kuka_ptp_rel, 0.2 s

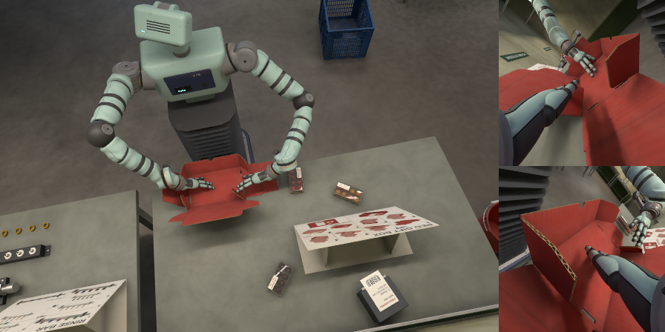R joints 110 39 -135 100 -24 14 101, 441 -95 806, 1 -17 -99, 0 99 -17, 25, tips 46 87 63, 23 120 81, 4 129 85. L joints 37 52 -33 93 117 -69 -38, 487 181 831, 5 -22 -97, -19 95 -23, 25, tips 47 -87 62, 23 -120 81, 4 -128 85. Torso joints 233. Base. Camera 1011 179 2096, -44 -1 -90, 17 98 -9

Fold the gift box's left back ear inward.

R: PTP_REL {A1 0.05, A2 -0.07, A3 -0.03, A4 0.01, A5 0.03, A6 -0.04, A7 0.07}
R: GRIP(10.2)
L: PTP_REL {A1 -0.82, A2 0.91, A3 1.37, A4 -1.31, A5 3.45, A6 -1.76, A7 -2.80}
L: GRIP(24.9)
L: SET_middle({middle_x 1.0, middle_y 0.5, middle_z 0.6})
